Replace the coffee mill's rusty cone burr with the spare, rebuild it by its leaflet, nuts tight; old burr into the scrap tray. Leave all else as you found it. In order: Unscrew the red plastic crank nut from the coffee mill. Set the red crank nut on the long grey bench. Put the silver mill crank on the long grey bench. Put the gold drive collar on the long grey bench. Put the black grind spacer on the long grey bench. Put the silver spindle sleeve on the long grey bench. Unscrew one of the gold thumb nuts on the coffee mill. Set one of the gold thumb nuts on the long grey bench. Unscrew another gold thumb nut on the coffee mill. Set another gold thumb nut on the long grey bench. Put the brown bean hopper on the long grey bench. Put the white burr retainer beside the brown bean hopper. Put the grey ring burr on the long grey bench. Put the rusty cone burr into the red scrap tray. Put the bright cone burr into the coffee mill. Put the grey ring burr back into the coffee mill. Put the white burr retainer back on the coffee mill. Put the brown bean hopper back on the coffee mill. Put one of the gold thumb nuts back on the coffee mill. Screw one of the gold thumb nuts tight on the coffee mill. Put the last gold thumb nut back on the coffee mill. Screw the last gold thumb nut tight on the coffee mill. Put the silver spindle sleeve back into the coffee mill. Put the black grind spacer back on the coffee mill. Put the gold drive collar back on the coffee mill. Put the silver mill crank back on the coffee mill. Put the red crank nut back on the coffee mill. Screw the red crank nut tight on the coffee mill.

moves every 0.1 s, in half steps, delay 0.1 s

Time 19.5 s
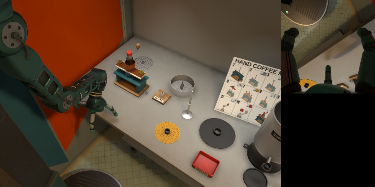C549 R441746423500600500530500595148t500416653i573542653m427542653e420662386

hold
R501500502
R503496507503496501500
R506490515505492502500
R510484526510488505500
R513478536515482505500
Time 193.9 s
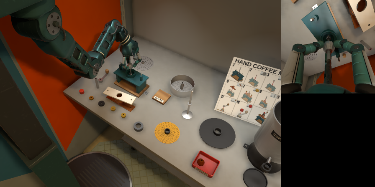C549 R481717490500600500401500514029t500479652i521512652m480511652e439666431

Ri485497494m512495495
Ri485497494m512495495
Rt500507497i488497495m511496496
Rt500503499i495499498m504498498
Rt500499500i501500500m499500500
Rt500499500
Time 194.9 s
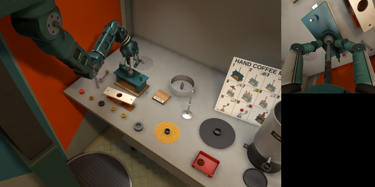C549 R481717490501600500401500514042t500471652i526515652m475514652e439666431

Rt500486500i512507500m488507500
hold
hold
hold
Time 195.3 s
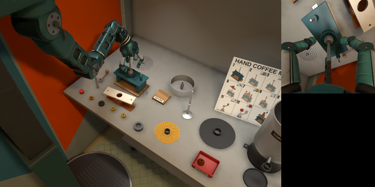C549 R481717490501600500401500514069t500457652i538522652m463521652e439666431

R499498498
R491480488
R479456474
R466460449
R455480425
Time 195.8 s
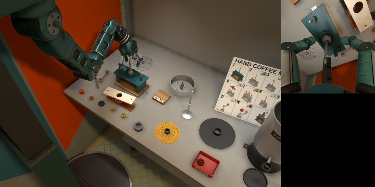C549 R478711486501600501401501514070t500457652i538522652m463521652e436668426

R466502410502508499500
R488518404503520497500
R507530404502526495500
R517534408504526492500
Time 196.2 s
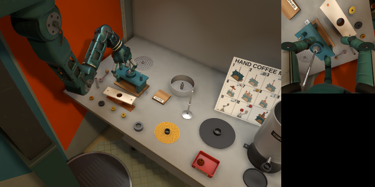C549 R473712466503600503403502523070t500457652i538522652m463521652e430674408

R522536411504526492500
R521536409504526492500
R521536409504526492500
R521536409505526492500
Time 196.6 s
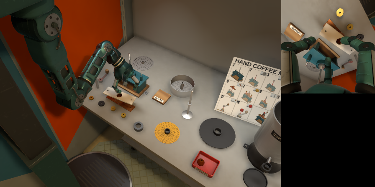C549 R478720446509599505410506542070t500457652i538522652m463521652e423675393

R521536409505526490500
R521536409503526490500
R521542413504528492500
R520550418504528492500
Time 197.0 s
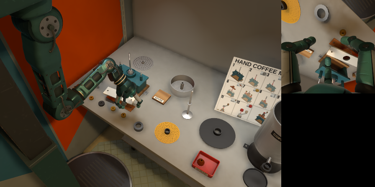C549 R483728426516598507420509560070t500457652i538522652m463521652e413673385

R517560436502520493500
R510568458500510496500
R504566477
R503558490499502498500
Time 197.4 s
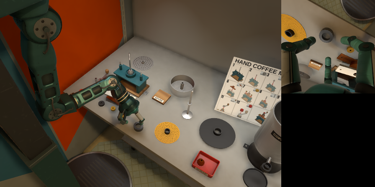C549 R486742414520598506429510569070t500457652i538522652m463521652e410673386

R502534499
R501512502
hold
hold
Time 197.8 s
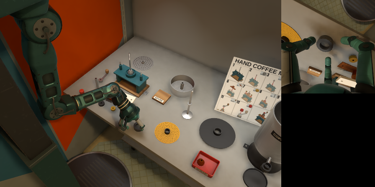C549 R487748414521598506429511570070t500457652i538522652m463521652e411673386

Ri497498501m499500501
R500500500
hold
Ri497498501
Ri497498501
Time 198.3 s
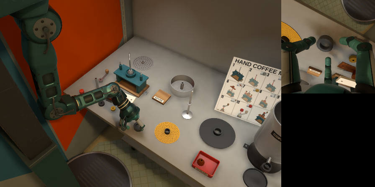C549 R487748414521598506429511570068t500457652i535520653m462522653e411673386

Ri496498501
Ri496497500
Ri495497500
Ri495497499
